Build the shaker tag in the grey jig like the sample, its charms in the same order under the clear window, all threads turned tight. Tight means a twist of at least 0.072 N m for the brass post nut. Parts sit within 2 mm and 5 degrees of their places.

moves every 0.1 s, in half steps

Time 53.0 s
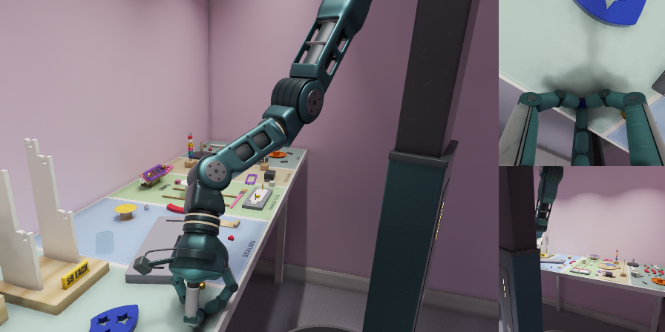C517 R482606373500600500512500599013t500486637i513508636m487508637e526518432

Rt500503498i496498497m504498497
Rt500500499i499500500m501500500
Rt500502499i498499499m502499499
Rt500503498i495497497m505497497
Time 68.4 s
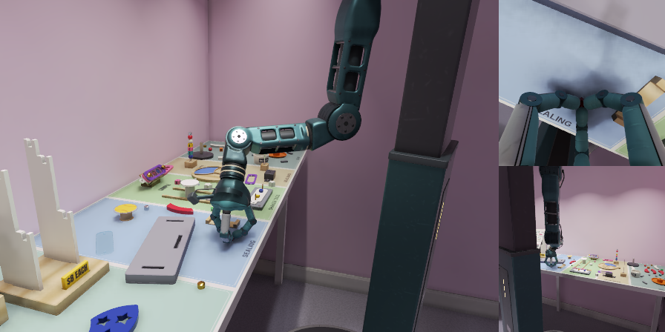C517 R492605439500600500520500598007t500488636i510506636m490506636e559534466

R500488500
R500482500
R500476500
R500472500
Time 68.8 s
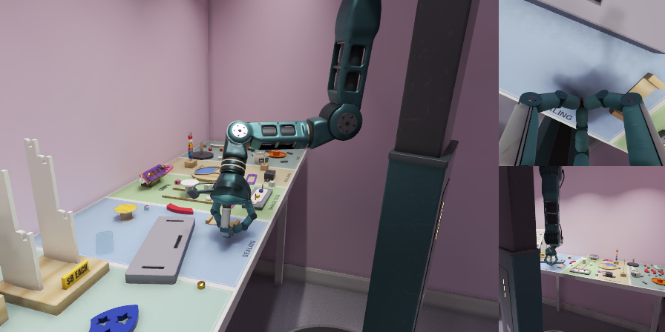C517 R492601439500600500520500598007t500488636i510506636m490506636e560534466

R500472500
R500476500
hold
R500496500
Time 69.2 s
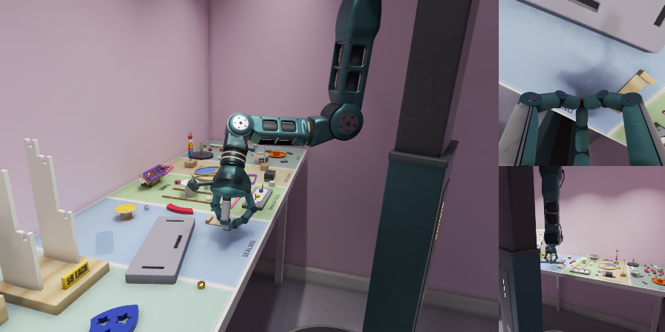C517 R492597439500600500520500598007t500488636i510506636m490506636e560534466

hold
hold
R500484504500486500500
R501470510500468500500
R506468524500454502500
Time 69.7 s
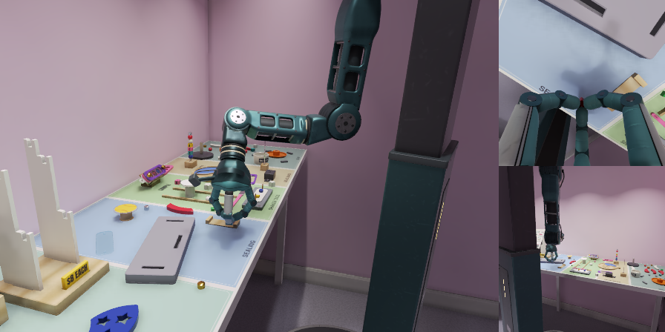C517 R492593440500600500505500600007t500488636i510506636m490506636e559534466

R511476543499448508500
R518486559498438528500
R523496572501430546500
R527500578513426555500
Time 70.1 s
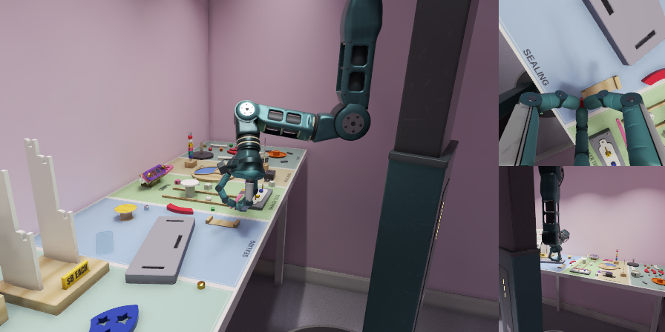C517 R496590454476597496459494591007t500488636i510506636m490506636e566534466

R529502580527424554500
R527502584541422541500
R524502588556422526500
R522502590563422510500
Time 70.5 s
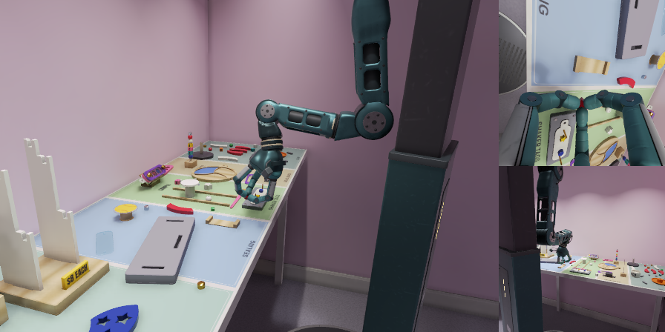C517 R501590472452588504423456547007t500488636i510506636m490506636e579532462

R522502592568424498500
R522500592567424486500
R520498591564424476500
R518498591552426465500
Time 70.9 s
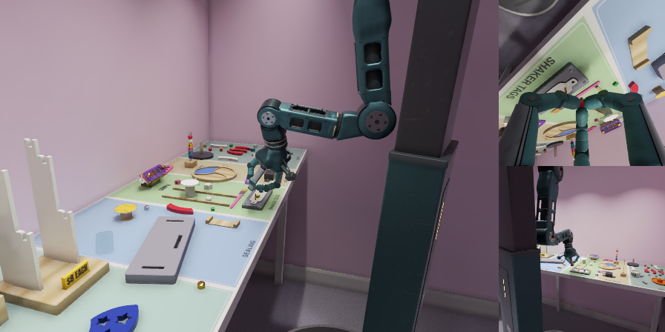C517 R507590491457589517410461478007t500488636i510506636m490506636e580532462

R515498585541430457500
R510500567519442453500
R505502548501456454500
R500506534491468459500
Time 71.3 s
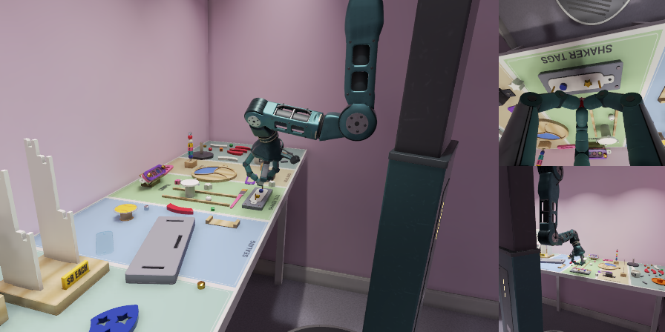C517 R510591504482598512419492442007t500488636i510506636m490506636e570533464

R500512524486474465500
R499514514488478473500
R499514508489482481500
R500510504495490490500
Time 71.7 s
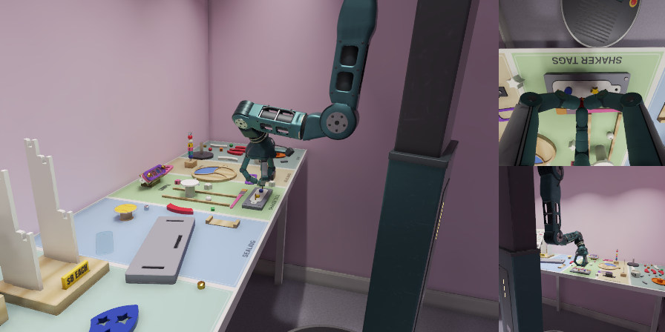C517 R511594506499600500428500431007t500488636i510506636m490506636e560534467

R500506500498496496500
hold
R498500500
hold
hold
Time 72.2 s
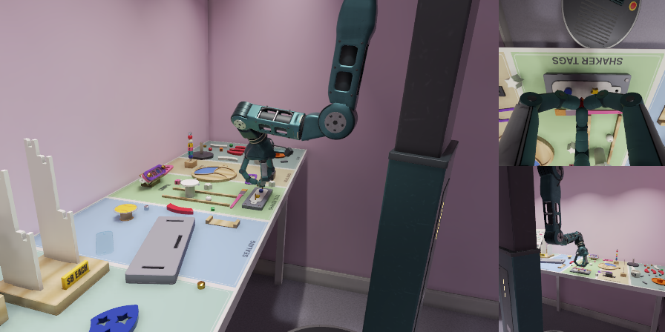C517 R511594506500600500429500430007t500488636i510506636m490506636e559534468

hold
R502510500
R504520498
R502526498
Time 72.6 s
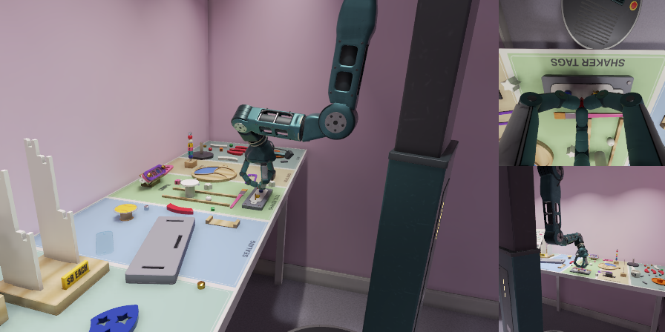C517 R511597506500600500429500430007t500488636i510506636m490506636e559534468

R500528500
R500522500
R500512500
R500506500
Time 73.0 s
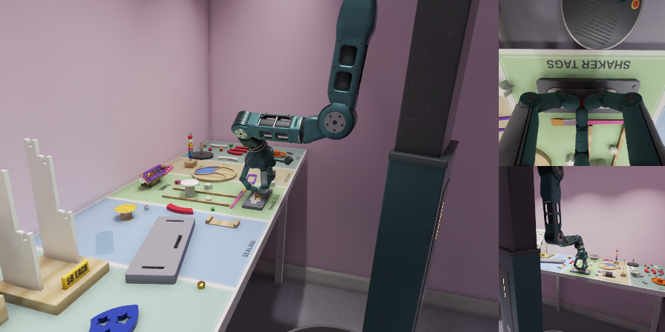C517 R511601506500600500429500430007t500488636i510506636m490506636e559534468

hold
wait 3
Rt500502499i497498498m503498498
Rt500500499i499500500m501500500
Rt500499500i501501500m499501500
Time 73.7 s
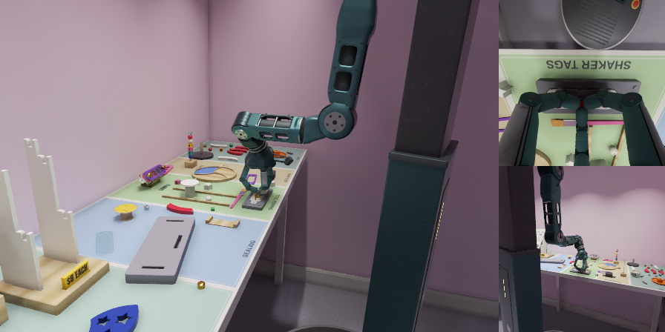C517 R511601506500600500429500430008t500487635i510506636m490506636e559534468

Rt500498500i502501500m498501500
Rt500497500
Rt500498500i502501500m497502500
Rt500499501
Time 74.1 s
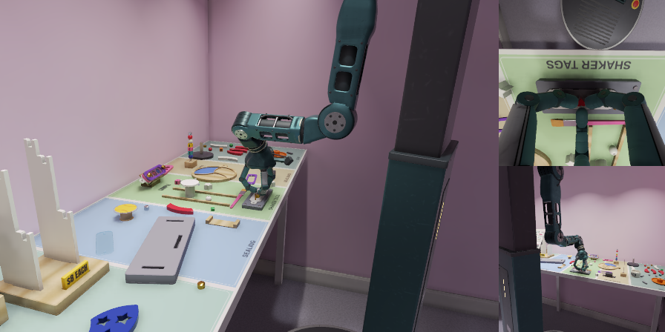C517 R511601506500600500429500430013t500485636i512507636m487507636e559534468

Ri501501501
Rm499500501
hold
R500498500
R500494500
R500490500
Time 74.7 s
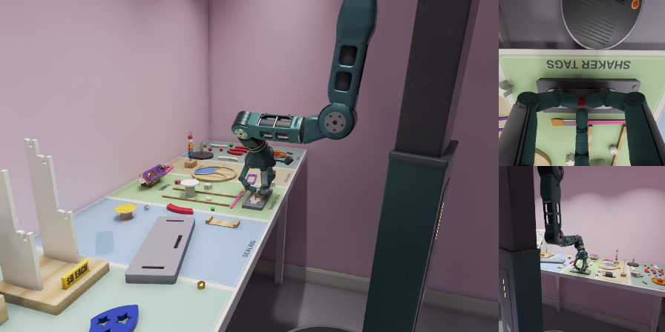C517 R511601506500600500429500430015t500485637i513508637m486508637e559534468

R500484500
R500478500
R500476500
R500478500
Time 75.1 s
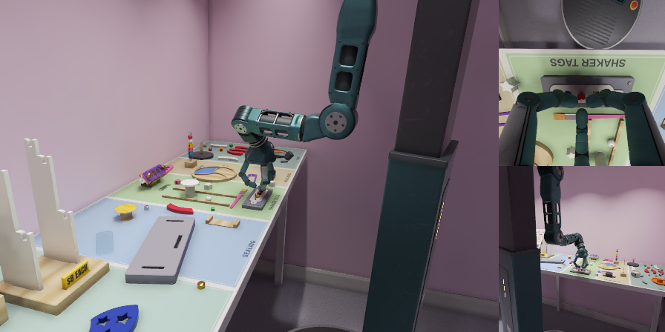C517 R511597506500600500429500430015t500485637i513508637m486508637e559534468

R500484500
R500490500
hold
R500498500
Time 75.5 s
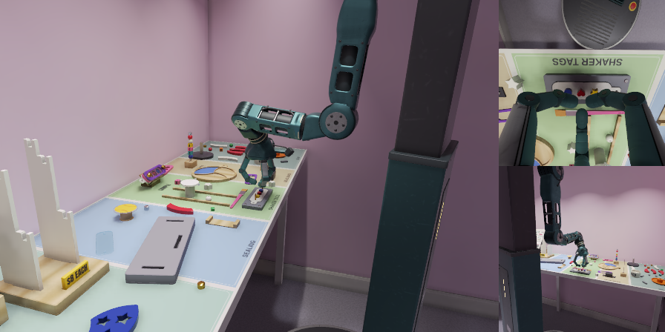C517 R511594506500600500429500430015t500485637i513508637m486508637e559534468

hold
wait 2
R496502494t500494500i505503500m496502500
R495504486t500489501i510506500m491505500
R495504484498500498500t500488501i510506500m490506500
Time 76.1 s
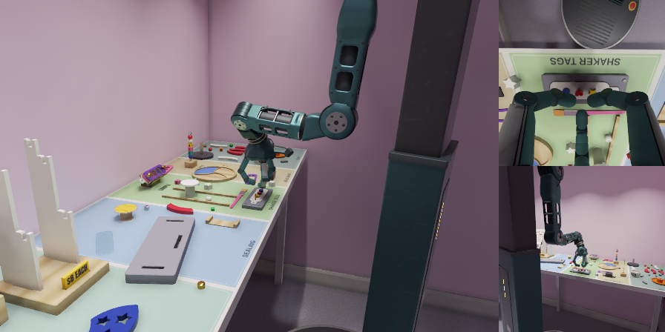C517 R511595504500600500429500430024t500479637i517510637m483510637e559534467

R497502488t500492500
R498500494t500497499
R500502496
hold
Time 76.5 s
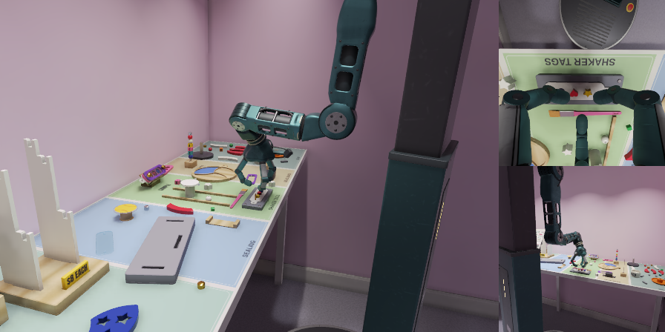C517 R510595503501600500429500430040t500472637i524514637m476514637e559534468

hold
hold
R500510500
R500522500
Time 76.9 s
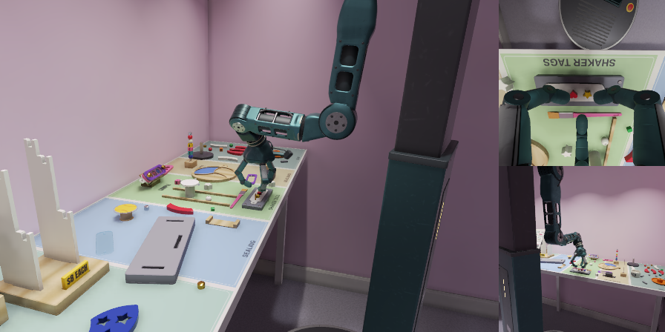C517 R510597502501600500429500430040t500472636i524514637m476514637e559534468

R500528500
R500528500502500502500
R500522500
R500514500
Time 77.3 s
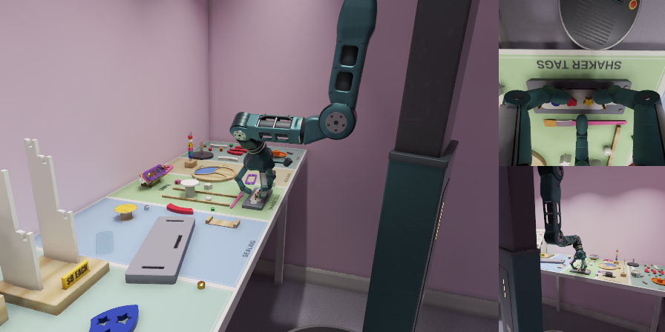C517 R510602503500600500429500430040t500472636i524514637m476514637e559534468

R500508500
R500502500
hold
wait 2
R498500498
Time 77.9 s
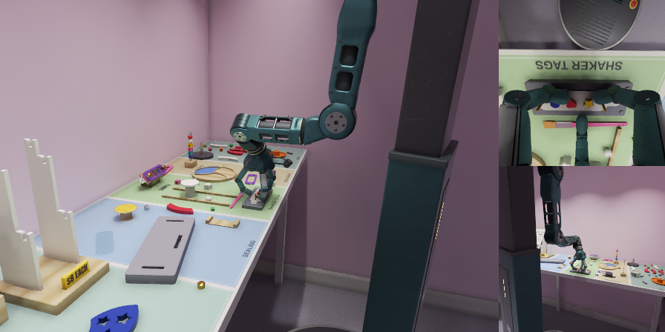C517 R510602502500600500429500430040t500472636i524514637m476514637e559534468

hold
R496500498
hold
hold
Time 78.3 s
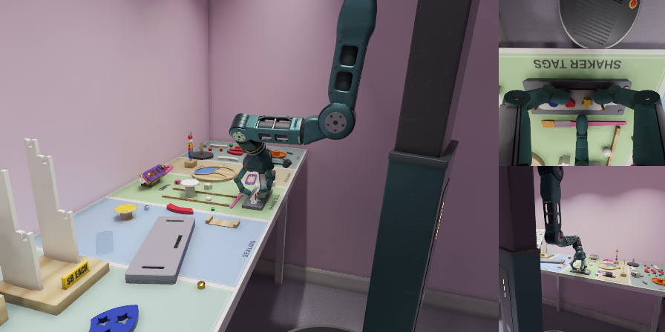C517 R510602502500600500429500430040t500472636i524514637m476514637e558534468

hold
hold
hold
R502490500
R502480502
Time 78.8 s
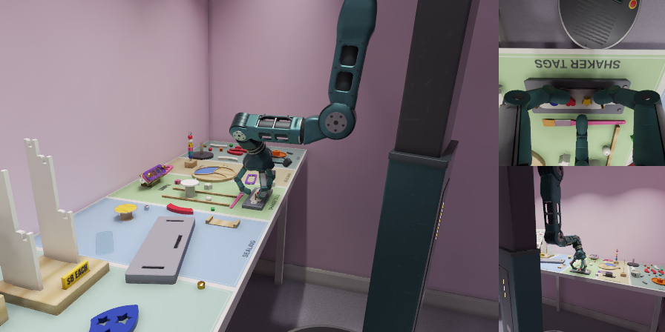C517 R510601502500600500429500430040t500472636i524514637m476514637e559534468

R502472502
R502468500
R502472500
R500480500
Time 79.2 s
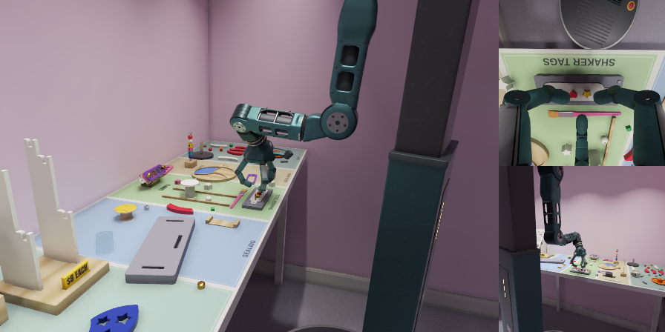C517 R510596502500600500429500430040t500472636i524514637m476514637e560534467

R500490500
R498496500
hold
hold
hold
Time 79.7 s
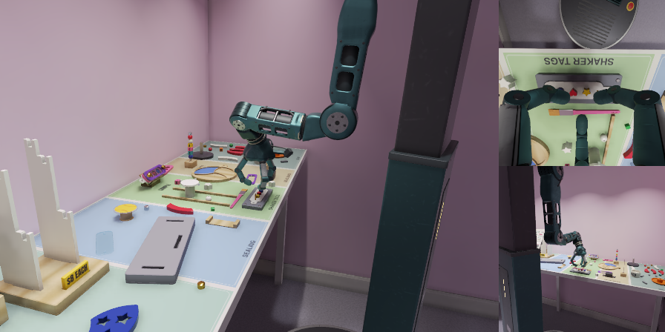C517 R510594502500600500429500430040t500472636i524514637m476514637e559534467

R502486500507508510500t500495501i505503501m496502501
R504474500513516523500t500492506i509505508m491505508
R506478500514524527500t500487514i513507515m490506513
R504488500512528527500t500485514i512507512m485509513
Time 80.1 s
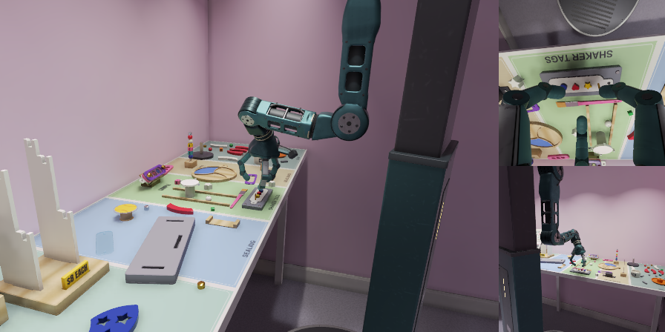C517 R510590503486598510420495440063t500461647i535520648m466520647e566534465

R502494500510530527500t500484509i515509508m484509508
R502498500508532531500t500482503i516509503m484509504
R504500502506544536500t500481500i517510501m484509501
R508498503499560542500t500480500i516509500m484509500
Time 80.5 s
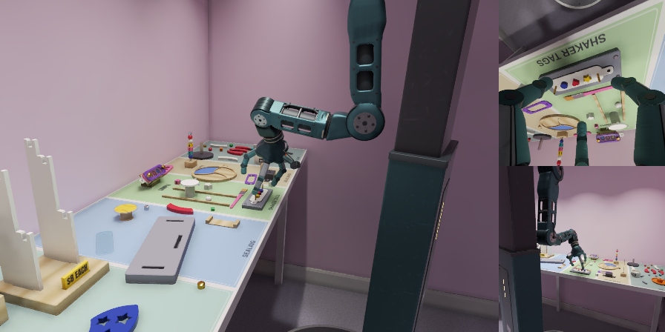C517 R510589503467592523410476464108t500438653i554531653m446531653e575533462

R508496505487574541500t500481500i516509500m484509500
R506496506476582537500t500485500i516509499m484509499
R504496506468586532500t500491500
R502496506462586530500t500493500
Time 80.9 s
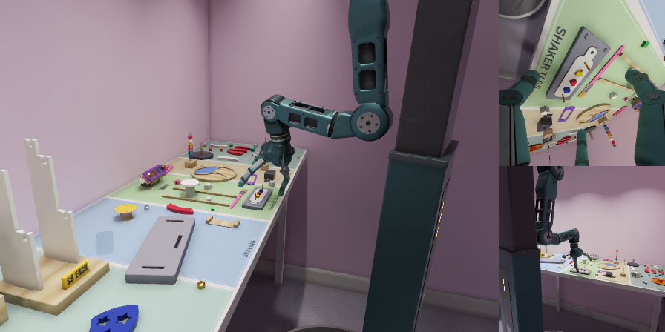C517 R512588504460586530417452527147t500419653i571541652m429541652e577532458

R501496508460586528500t500495499
R503496508462584528500t500499499
R504496506466574526500t500501500
R504496504471564522500
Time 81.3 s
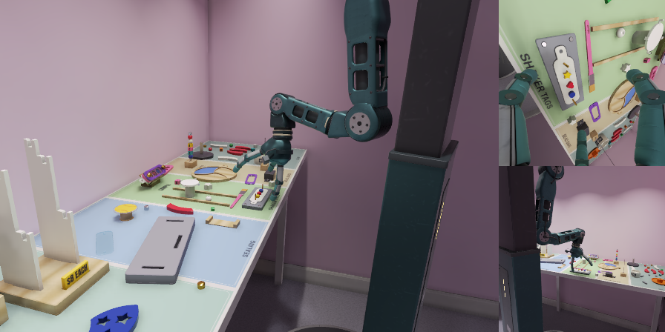C517 R512588506460586531459453578148t500417652i572542652m428542652e574532455

R502496504477550517500
R502498504481540513500
R500498504483536511500
R500498504483536509500
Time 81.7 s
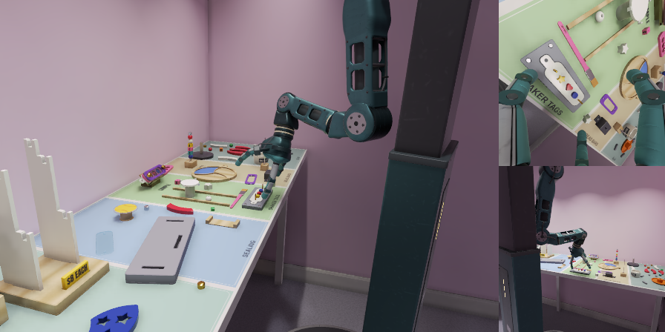C517 R512587507462587531490463592148t500417653i572542652m428542652e573532453

R502498506479540509500
R499498510476546506500
R497496520470558504500
R494496528464570502500
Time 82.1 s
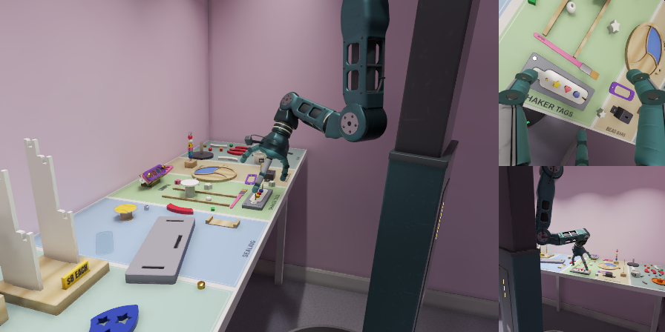C517 R512586510469591527528482594148t500417653i572542652m428542652e570533454

R492496538460578493500
R487496547457582483500
R484494557457584477500
R482494569461586475500
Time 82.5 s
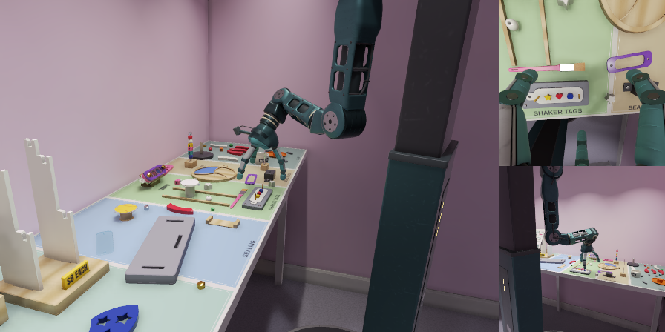C517 R510586520492599509578500563148t500417653i572542652m428542652e562534466

R477496583471590484500
R474496595484592493500
R476496595496582498500
R479496585500568500500
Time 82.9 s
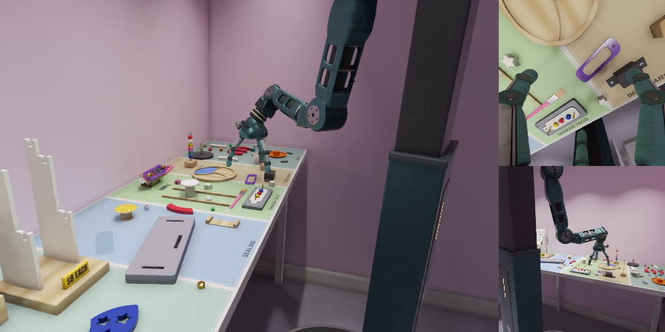C517 R506585537500600500599500511148t500417653i572542652m428542652e554532481

R484498565502550500500
R489498543502534500500
R495498522502518500500
R498500506
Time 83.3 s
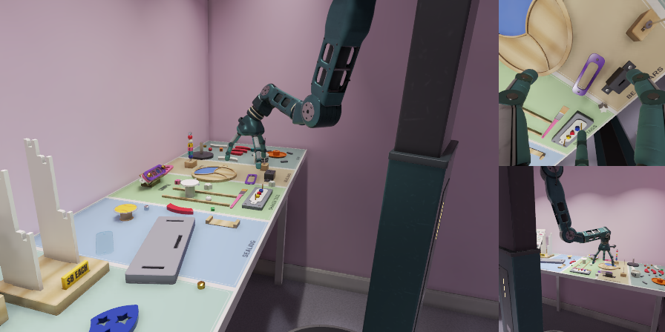C517 R503585548500600500599500483148t500417653i572542652m428542652e551531487

hold
hold
B501500500
B508500504
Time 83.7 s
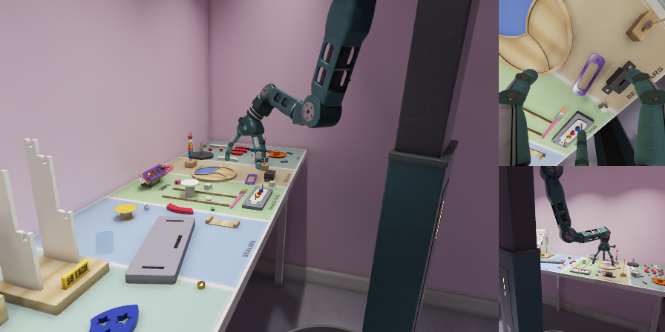C517 R503585548500600500599500484148t500417653i572542652m428542652e551531486

B520500510
B535501517
B547501523
B556501527
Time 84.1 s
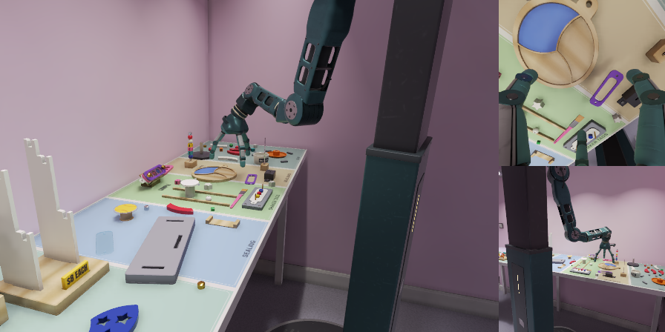C517 R485584552499600500599501489148t500417653i572542652m428542652e539531492

B560502529
B561502530
B557501527
B550501522
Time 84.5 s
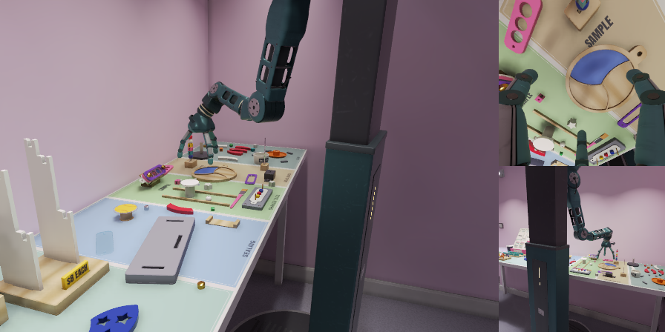C517 R455585558500600500600500497148t500417653i572542652m428542652e514531503

B539501519
B526501513
B511500505
hold
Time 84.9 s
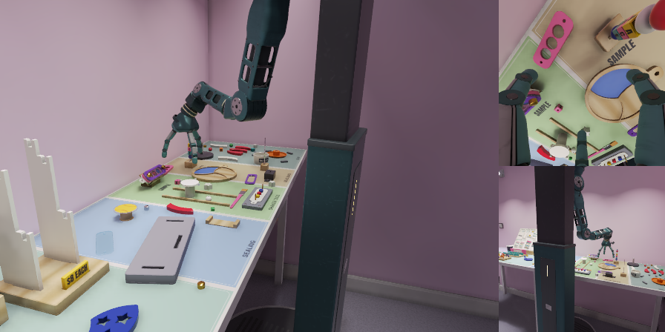C517 R444585560500600500600500501148t500417653i572542652m428542652e502531507

hold
R490500501498508494500 B501500500
R465508508497518486500
R443514512497528478500
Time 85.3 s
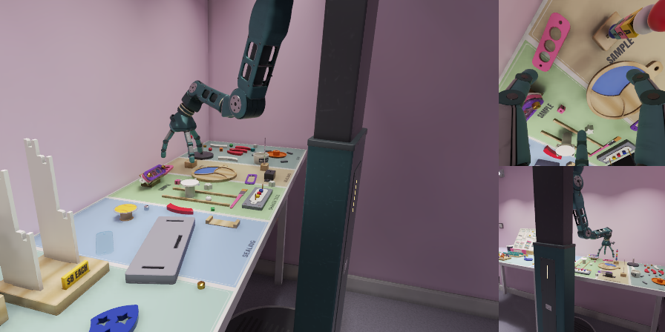C517 R441586560507600498599493492148t500417653i572542652m428542652e499530510

R437514512498534474500
R451506509499528480500
R474502504501518488500
R490500501500508494500
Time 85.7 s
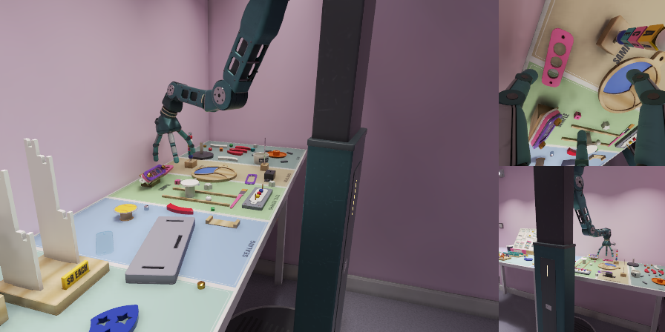C517 R432587562520598495595480475148t500417653i572542652m428542652e487524516

hold
R498500502500500500500
hold
hold
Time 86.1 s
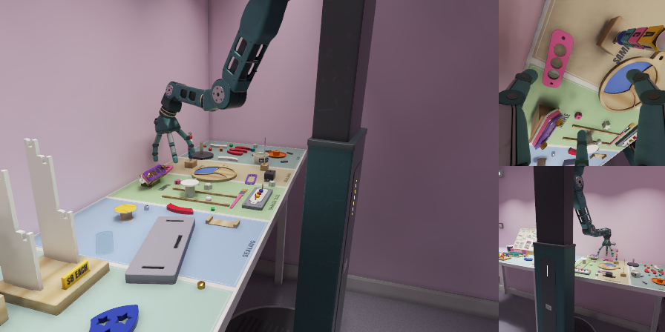C517 R432587562520598494594479474148t500417653i572542652m428542652e486524517

hold
hold
hold
R498516502
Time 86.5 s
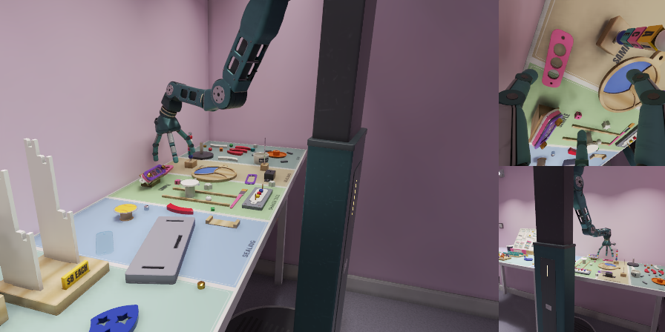C517 R432587562520598495594479474148t500417653i572542652m428542652e486524517

R496532504
R496540504
R498542502
R500534500
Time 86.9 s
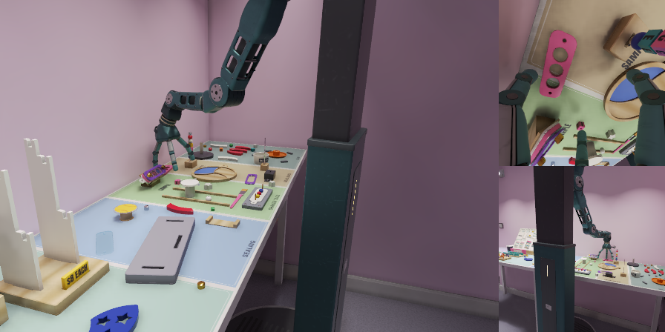C517 R431596563520598494594479474148t500417653i572542652m428542652e484522518

R500522500
hold
hold
R500500500
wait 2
